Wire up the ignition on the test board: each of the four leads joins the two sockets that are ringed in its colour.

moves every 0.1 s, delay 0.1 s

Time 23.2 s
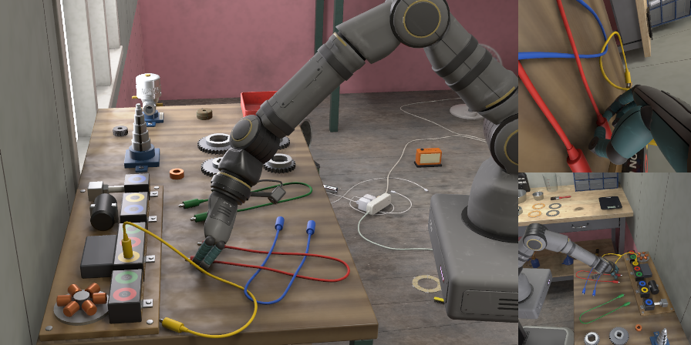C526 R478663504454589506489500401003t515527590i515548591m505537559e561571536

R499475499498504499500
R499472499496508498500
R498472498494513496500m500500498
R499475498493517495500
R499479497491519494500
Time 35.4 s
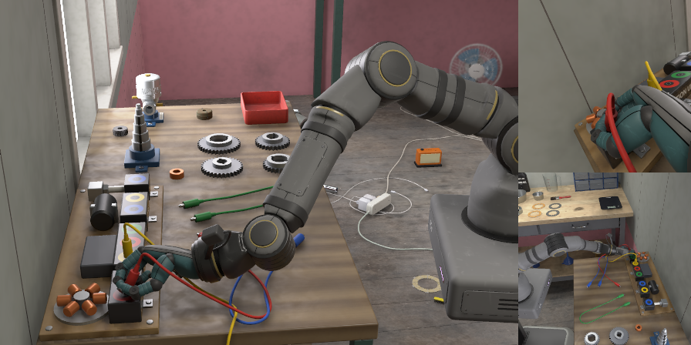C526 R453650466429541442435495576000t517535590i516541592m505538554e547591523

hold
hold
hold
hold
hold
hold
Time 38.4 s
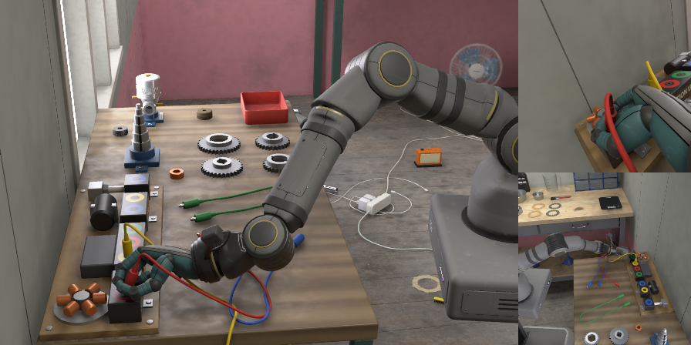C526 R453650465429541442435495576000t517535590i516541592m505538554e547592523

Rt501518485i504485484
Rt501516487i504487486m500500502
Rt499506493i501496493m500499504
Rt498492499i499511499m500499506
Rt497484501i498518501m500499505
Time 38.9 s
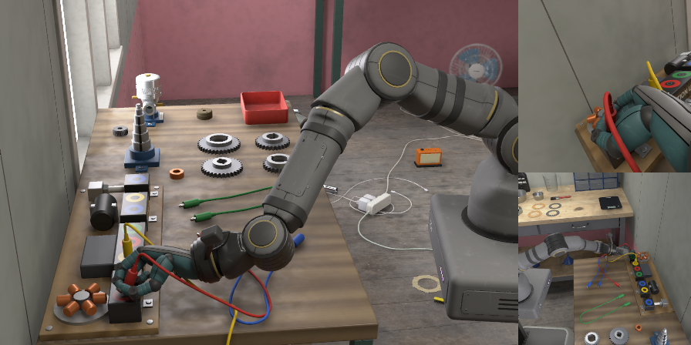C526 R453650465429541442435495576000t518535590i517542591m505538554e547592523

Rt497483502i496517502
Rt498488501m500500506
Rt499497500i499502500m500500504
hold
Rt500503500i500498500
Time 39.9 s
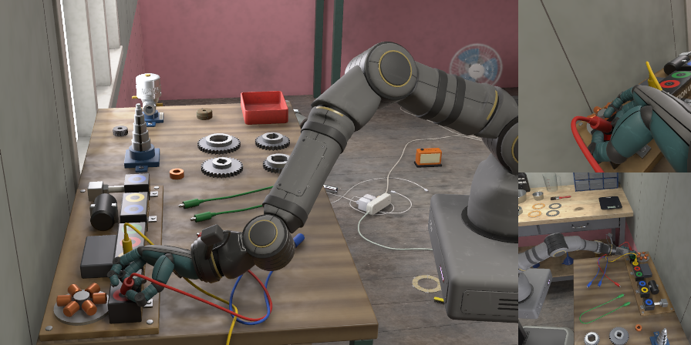C526 R453650466429541442435495576014t514521591i515558592m505537563e547591523

R501499502501500499500t500501500i500499500
R503497504503500496500
R505495506505500493500
R506494506507500491500
R505494506508500490500
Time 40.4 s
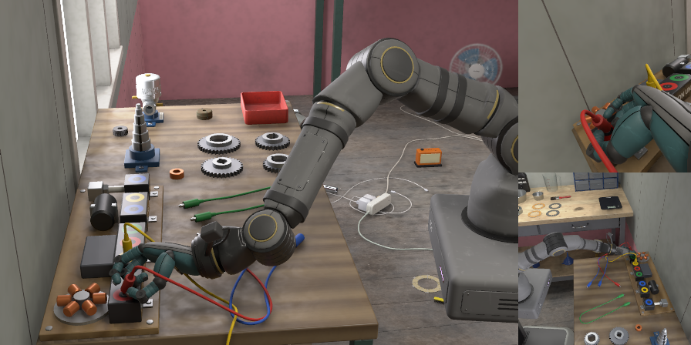C526 R454649466431546444435495576012t514522591i515557592m505537563e548589523

R505496505509500490500
R504496504507500491500
hold
hold
hold
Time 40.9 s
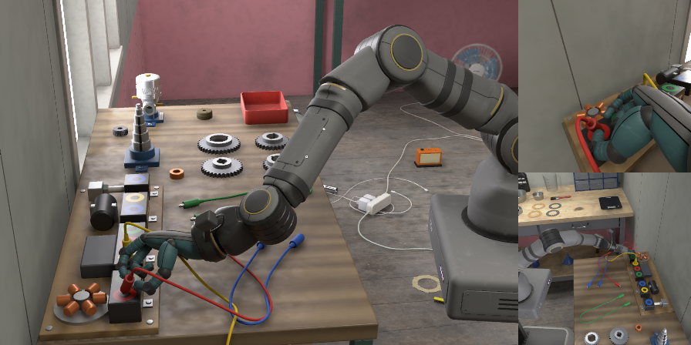C526 R456648468438560450434495575012t514522591i515557592m505537563e550585524

hold
hold
hold
hold
hold
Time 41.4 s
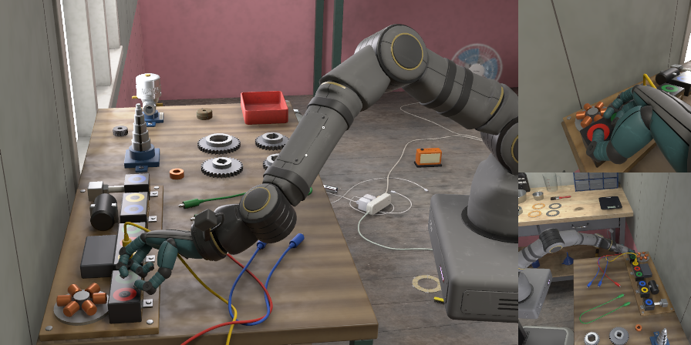C526 R456648468438560450434496575012t514522591i515557592m505537563e550585524

hold
hold
hold
hold
hold
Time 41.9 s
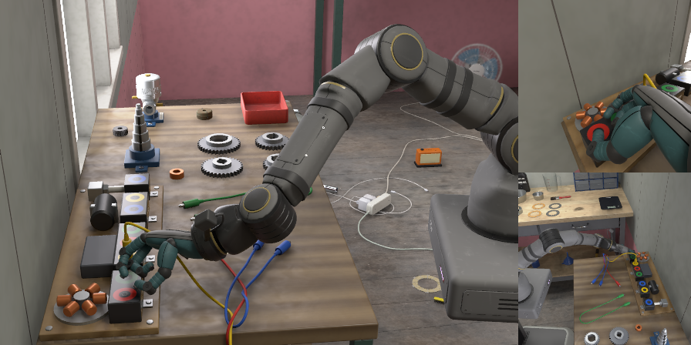C526 R456648468438560450434496575012t514522591i515557592m505537563e550585524

hold
hold
hold
hold
hold
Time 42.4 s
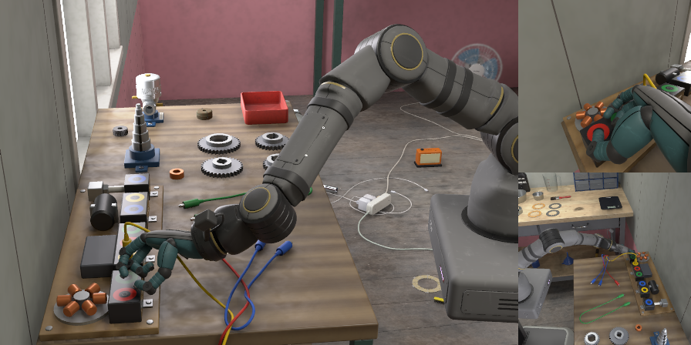C526 R456648468438560450434496575012t514522591i515557592m505537563e550585524

hold
hold
hold
hold
hold
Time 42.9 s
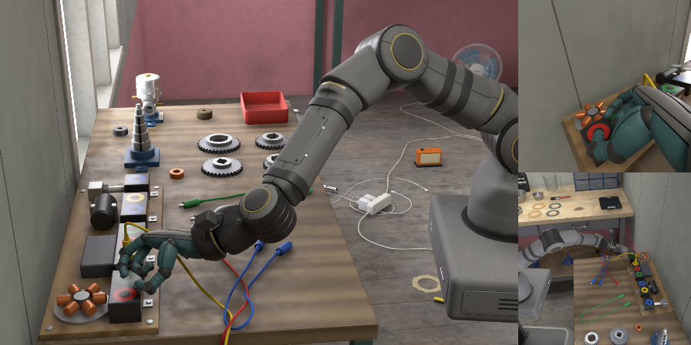C526 R456648468438560450434496575012t514522591i515557592m505537563e550585524

hold
hold
hold
hold
hold
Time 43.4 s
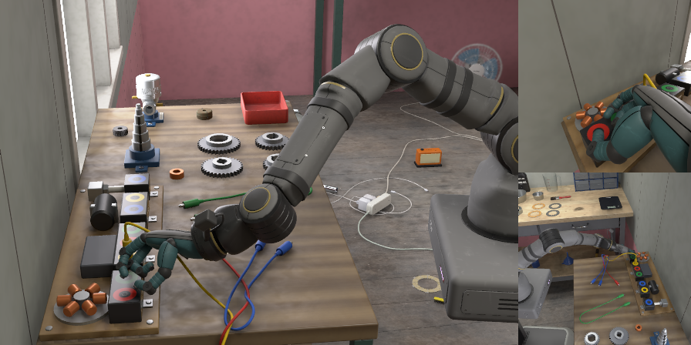C526 R456648468438560450434496575012t514522591i515557592m505537563e550585524

hold
hold
hold
hold
hold
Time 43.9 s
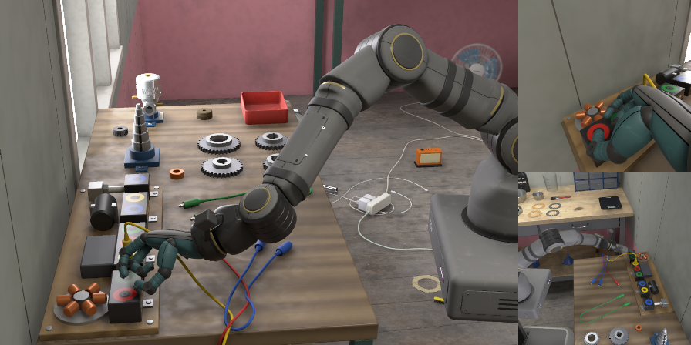C526 R456648468438560450434496575012t514522591i515557592m505537563e550585524

hold
hold
hold
hold
hold
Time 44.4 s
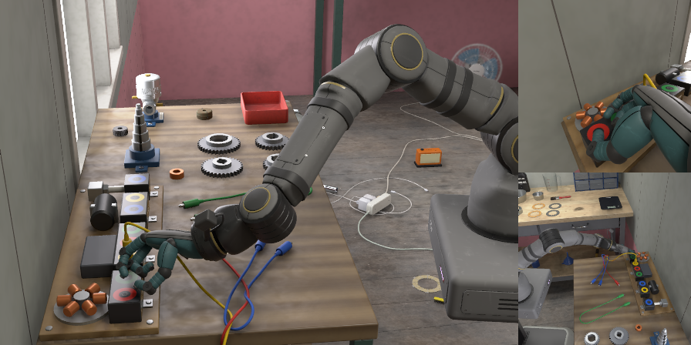C526 R456648468438560450434496575012t514522591i515557592m505537563e550585524

hold
hold
hold
hold
hold
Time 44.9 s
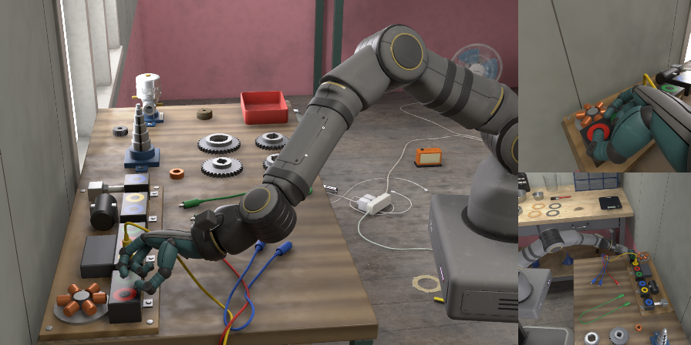C526 R456648468438560450434496575012t514522591i515557592m505537563e550585524

hold
hold
hold
hold
hold
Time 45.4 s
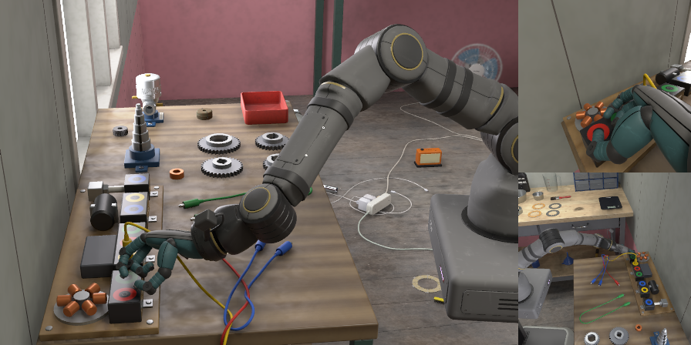C526 R456648468438560450434496575012t514522591i515557592m505537563e550585524

hold
hold
hold
hold
hold
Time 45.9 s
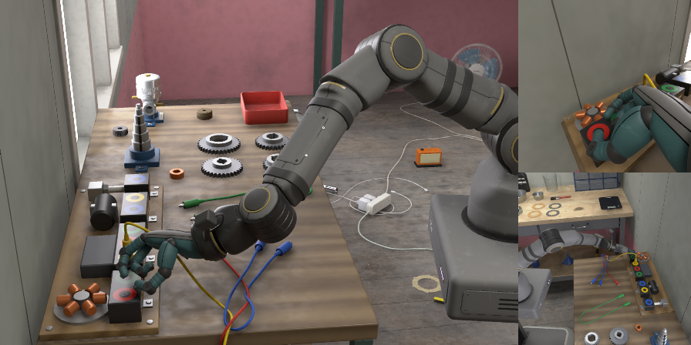C526 R456648468438560450434496575012t514522591i515557592m505537563e550585524

hold
hold
hold
hold
hold
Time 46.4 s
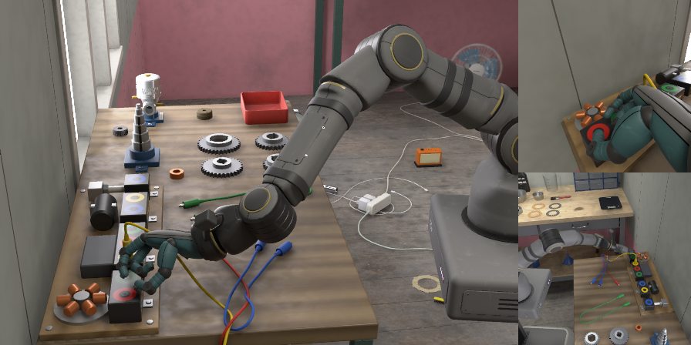C526 R456648468438560450434496575012t514522591i515557592m505537563e550585524

hold
hold
hold
hold
hold
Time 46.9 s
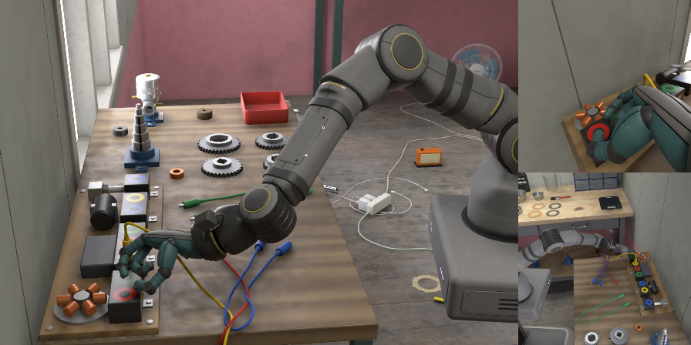C526 R456648468438560450434496575012t514522591i515557592m505537563e550585524

hold
hold
hold
hold
hold
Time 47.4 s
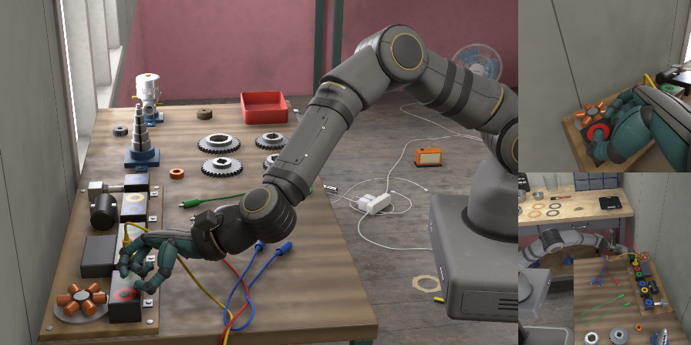C526 R456648468438560450434496575012t514522591i515557592m505537563e550585524

hold
R505492503502499500500t499497500i499503500
R509484506504497499500
R513478509509494498500t500498500
R515476511514491497500
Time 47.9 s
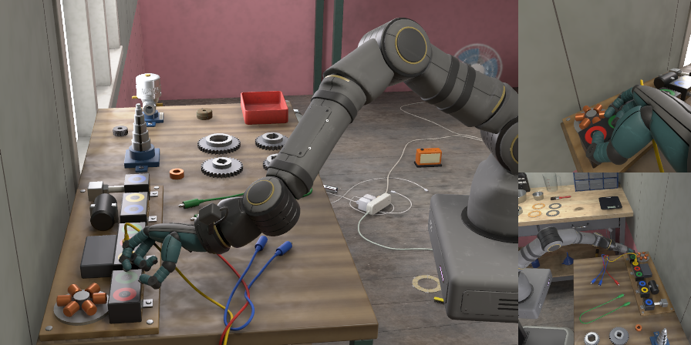C526 R458645469440562450433494574015t514520591i514559592m505537563e552583524

R515477513518489496500i500500499
R514478515519488495500
R513481517519487495500
R513483519519486495500
R513485520519486496500
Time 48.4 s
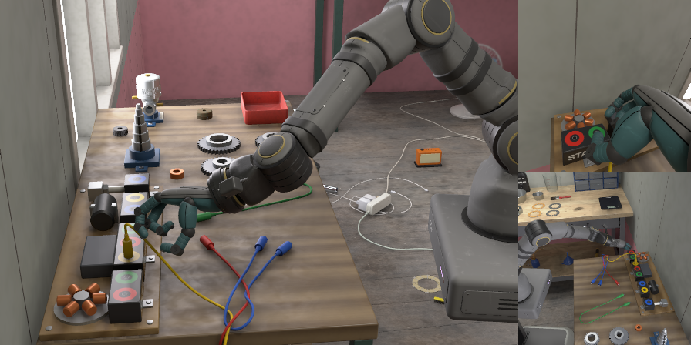C526 R465636476452578460420480557016t514520591i514559591m505537563e560572528

R512487522519486496500
R511490524519486496500
R510493525519486496500
R509495526519485496500
R508497526519485496500
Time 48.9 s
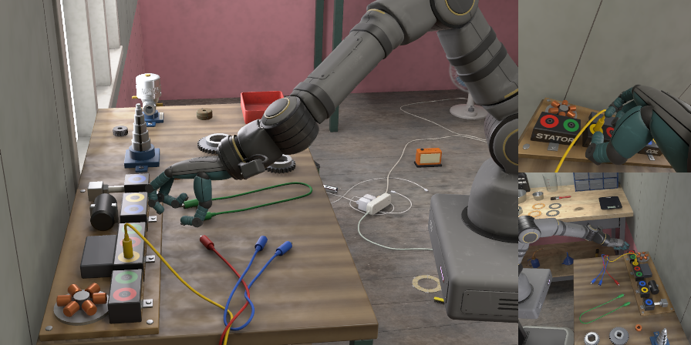C526 R470632486464590475409472532016t514520591i514559591m505537563e569565532

R508499527518485497500
R507501527518485497500
R507502527518485497500
R506503527518484497500
R506504527518484497500
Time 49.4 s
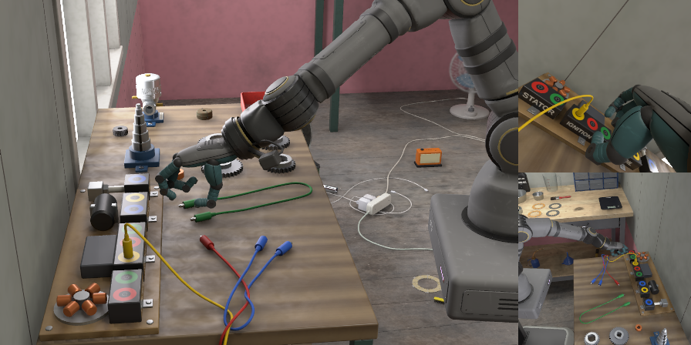C526 R474632498472596494404472502016t514520591i514559591m505537563e575561535

R506504527518484497500
R506505527518484497500
R506506526517483497500
R505508526517483497500
R505510525517483498500
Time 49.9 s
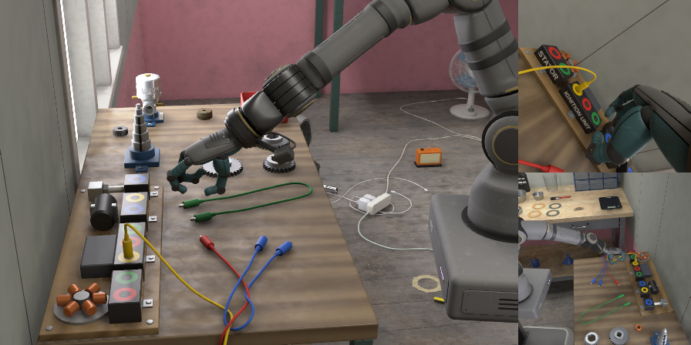C526 R477634510475596513406480471016t514520591i514559591m505537563e578560540

R505512524517483498500
R505514523516483498500
R504517521516483498500
R503519518515483498500
R503522512512486499500
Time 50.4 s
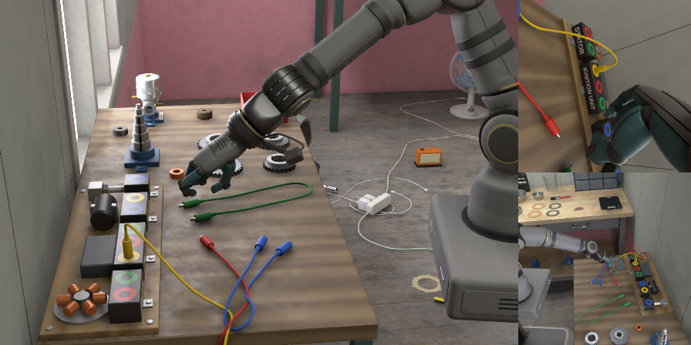C526 R479639520473592529416492447016t514520591i514559591m505537563e578562547

R502522508508490499500
R501516504
R500508502502498500500
hold
hold
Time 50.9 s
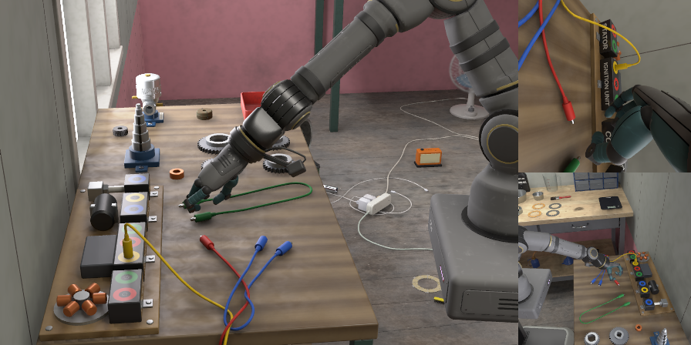C526 R479647524469588536424500435016t514520591i514559591m505537563e575564549

hold
R500507497500503500500
R501515493500507499500
R501523490501512499500
R501527489501515500500
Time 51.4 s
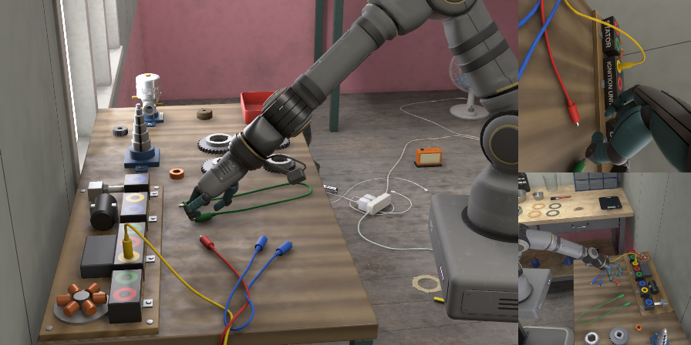C526 R479651522472588537421500439016t514520591i514559591m505537563e574564546

R500527490500513501500
R500524492500510501500t500503500i500498500
R500519495500506501500t501505500i501495500
R500514498
Rt500503500i500495501
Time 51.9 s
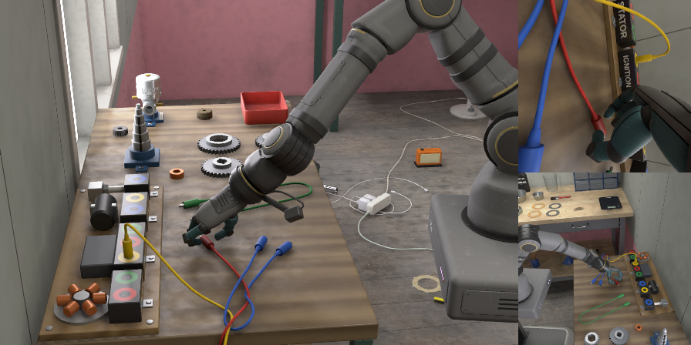C526 R480661519477588542412500452011t514523591i514557591m505537563e566568542

R500503500i500495501
Rt500501500i500495500
Rt500502500i501494500
Rt500503500i501494500
Rt500501500i500499500
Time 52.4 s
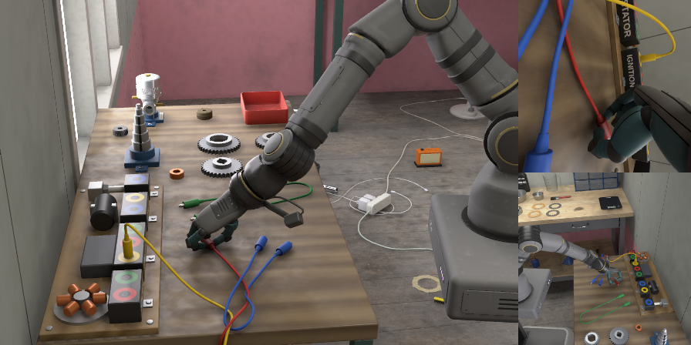C526 R480663518477588542412500453005t515526591i515550592m505537563e565569542

Rt500502498i500497497m500500499
Rt500506496i501493495m500500497
Rt501509495i502491494
Rt501506497i501494497m500500497
Rt501502499i501497498m500500497
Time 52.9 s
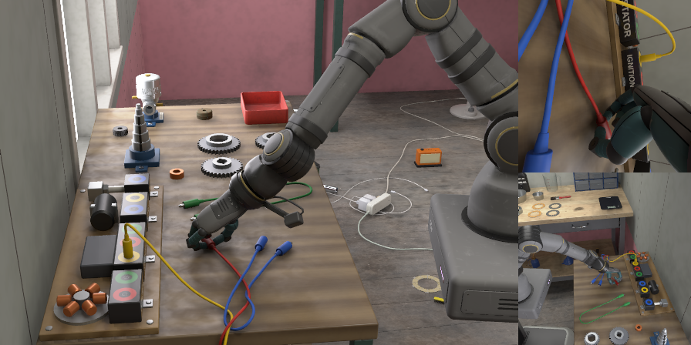C526 R480663518477588542412500453003t515527590i515549591m505537560e565569542

R500498501
R499491500m500500497
R498483499499501500500
R496478498497503501500t500504499i501495499m500500497
R495479498493507502500
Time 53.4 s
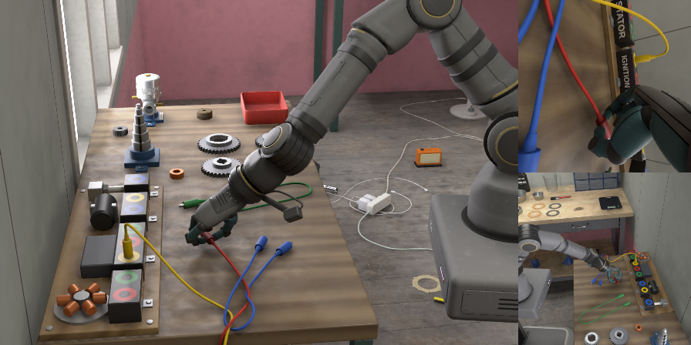C526 R480660518478588542412500453004t515526590i516549591m505537556e566568542

R494482498490511504500
R494486498486514506500i500496498m500501498e504498504
R494487498485515507500
R494488498484516507500
R493489497483515507500
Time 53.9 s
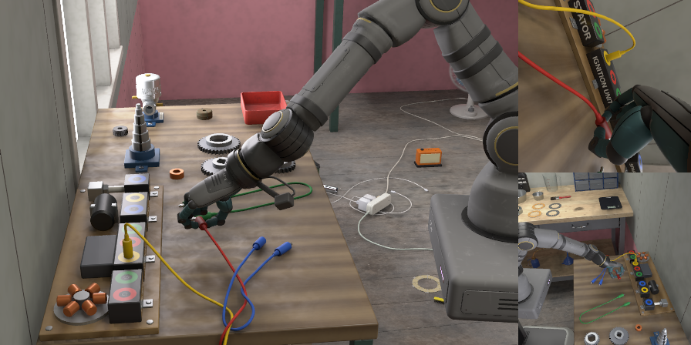C526 R477652517478593530405486471004t515526590i516548592m505538553e569566542

R493490497483515507500
R493490497483515507500
R493490497483515507500
R492490497482514507500
R492491496482514507500
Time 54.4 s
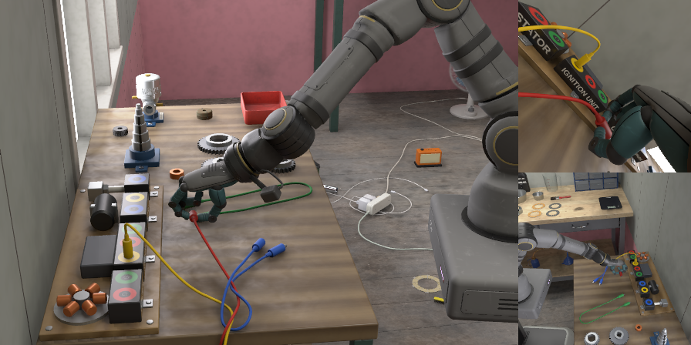C526 R474648514472595511404472499004t515526590i516548592m505538553e569566543

R492491496482514507500
R492491496482514507500
R491492496482513507500
R491492496482513507500
R491493496481512508500e494507509
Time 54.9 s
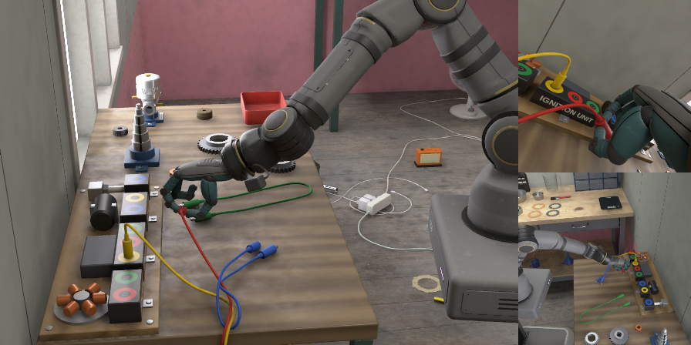C526 R470644512463592492410466527004t515526590i516548592m505538553e568567545

R491493496481512508500e493508509
R490493496481512508500e492509509
R490493495481512507500
R490494495480511508500
R490496495480511508500
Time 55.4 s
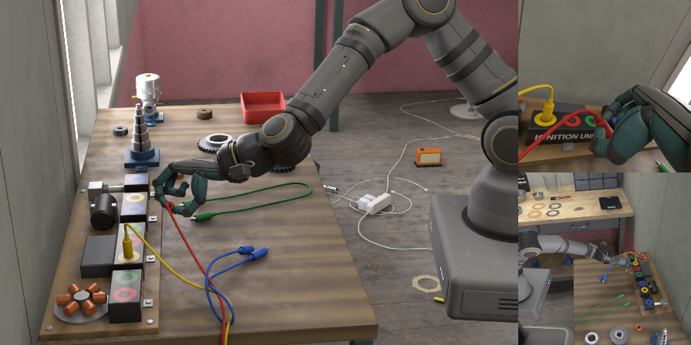C526 R465641509449582474421468553004t514526590i516548592m505538553e565570548

R490496495480511508500
R489496494480511508500
R489497494480510508500
R489498494480509508500
R489500494480509508500t502505498i501495497
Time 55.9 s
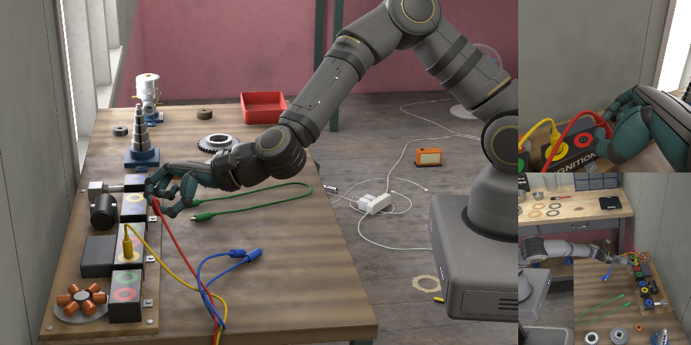C526 R460639506435565461435479573004t514526590i516548592m505538553e560576550

R489500494480509508500t502506498i501494496
R489502494480509508500t502504499i501496498e485522505
R489504494481508508500
R489507495485506506500
R490509495489504504500
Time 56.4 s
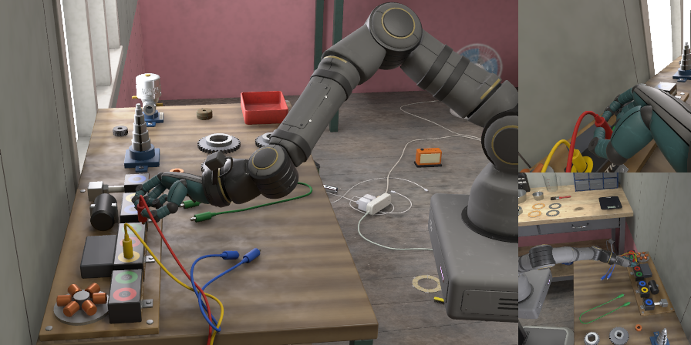C526 R455639503424546455446494584005t515526590i516548592m505538553e554584552

R493507496
hold
hold
hold
hold
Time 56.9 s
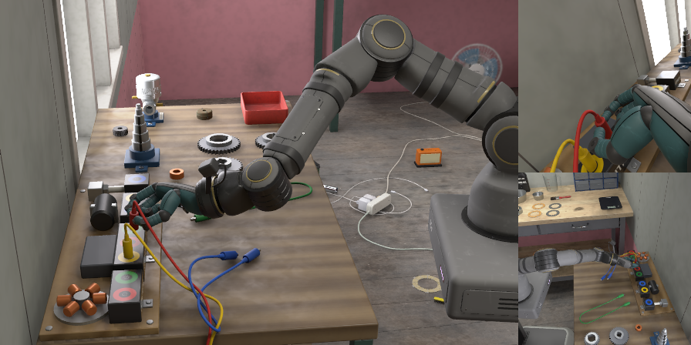C526 R452641501421539453449500586005t515526590i516548592m505538553e551589551

hold
hold
hold
hold
hold
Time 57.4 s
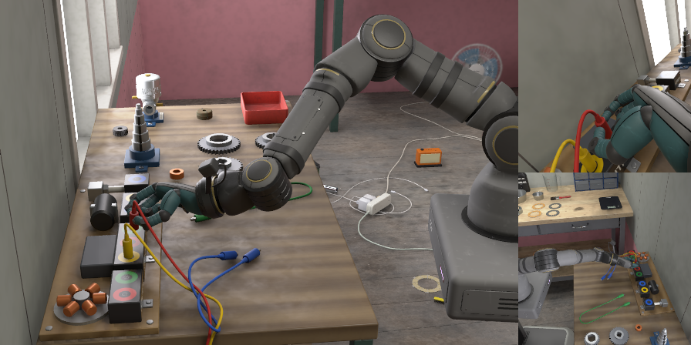C526 R452641501421539453449500586005t515526590i516548592m505538553e551589551

hold
hold
hold
hold
hold
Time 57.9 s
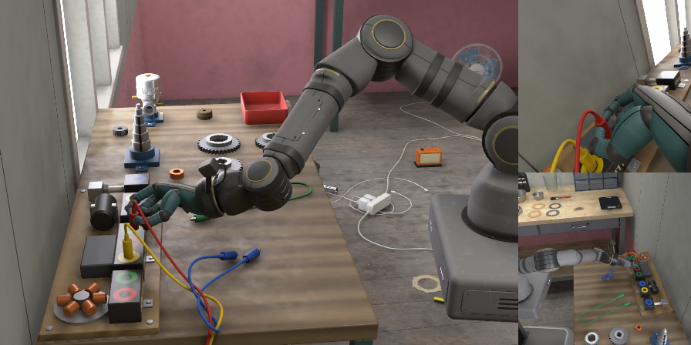C526 R452641501421539453449500586005t515526590i516548592m505538553e551589551

hold
R499503502
R497507502
R495509503
R495508502
R496506502
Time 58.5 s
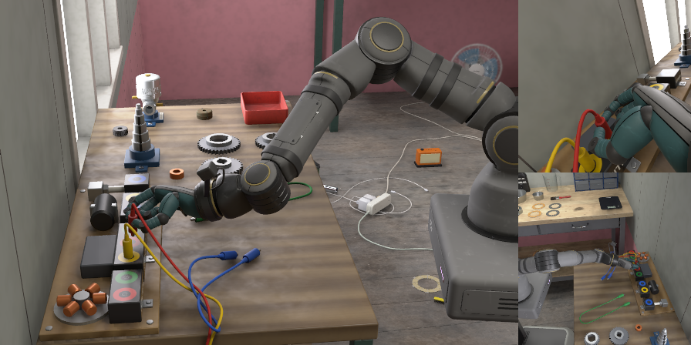C526 R452643501421539453449500586005t515526590i516548592m505538553e550590551

R497505502
R497504502499500500500
R498504502498500501500
R499504501496500501500
R500505501495500501500
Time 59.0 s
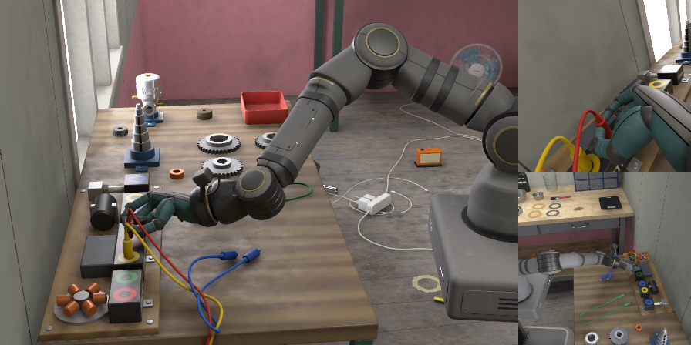C526 R450646502421538453449501586005t515526590i516548592m505538553e549592551

R501504501496500501500
Rt501505498i500496498
Rt501506498i500495497
Rt501507497i501494496
Rt501508497i501493496
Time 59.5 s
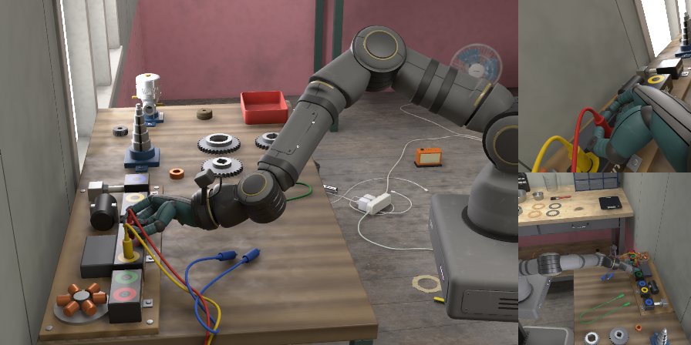C526 R450647502420535451449504586005t516526590i516548592m505538553e549594552

Rt500509496i501492495
R500502500t500512495i501489494
R500504499t501517491i503485490
R500506499i503484489
R500507500t501518491i500484488
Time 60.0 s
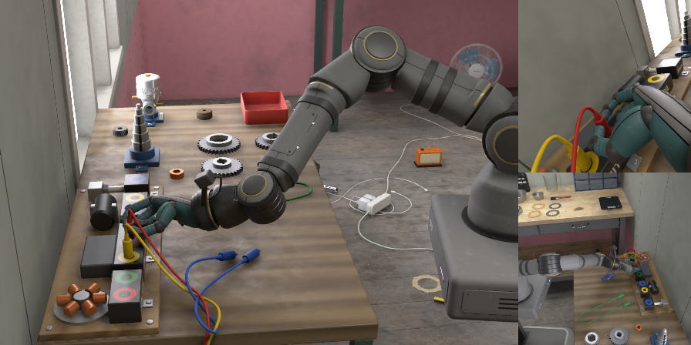C526 R450647502420535451449504586003t517527590i519547591m505538553e549594552

R500509499t502517492
R501510498i503483488
R501511498
hold
hold
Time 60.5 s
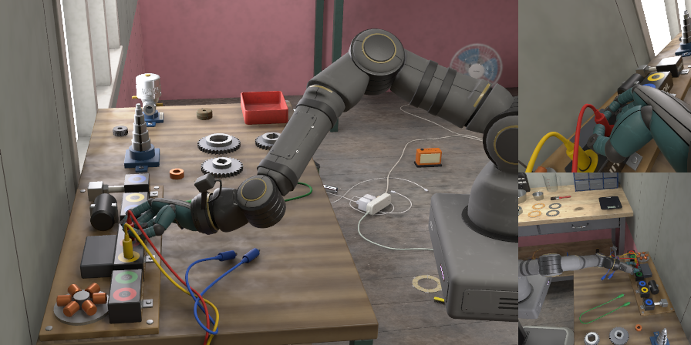C526 R450648502419534452450504586002t518528589i516548592m505538553e548595551

Rt499516492
hold
hold
R501502499
R501500500
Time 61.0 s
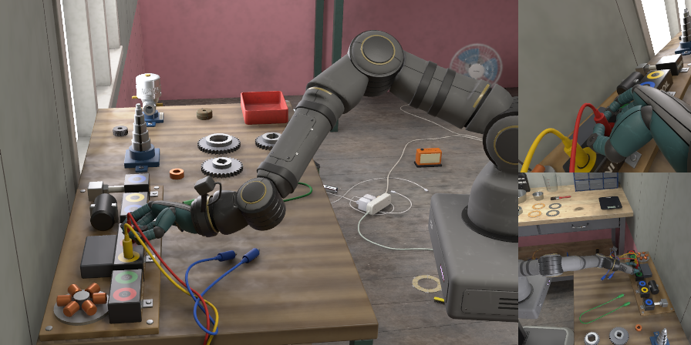C526 R450649502420535452450504586002t518528589i516548592m505538553e548595551

R501499500
R501498500
hold
hold
hold
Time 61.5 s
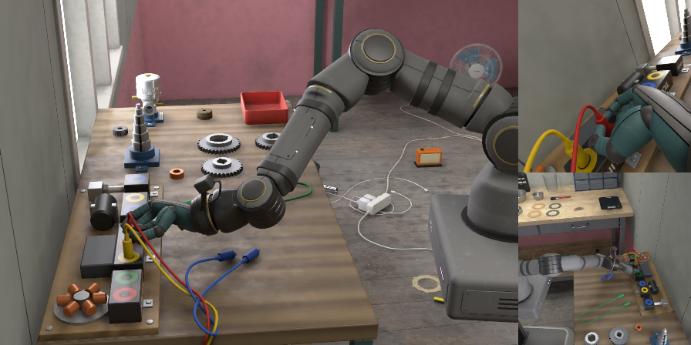C526 R450649502420535451449504586002t516528589i516548592m505538553e548595551

hold
hold
Rt501509496i502490494
Rt501500500i500499500
Rt500499500i499501500
